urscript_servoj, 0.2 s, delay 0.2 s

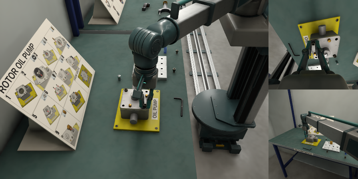R joints -54 94 186 186 0 -93 152, 536 676 947, 1 1 -100, 99 -13 0, 11. Torso joints 627. Base. Camera 502 1197 1477, 10 -74 -67, -99 -10 -3
servoj([-0.9475, 1.6393, 0.186, 0.186, 0.0012, -1.6278, 2.6505])
rq_move(227)
set_torso([0.627])
set_base([0.000, 0.000, 0.0000])

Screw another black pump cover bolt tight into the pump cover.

rq_move(186)
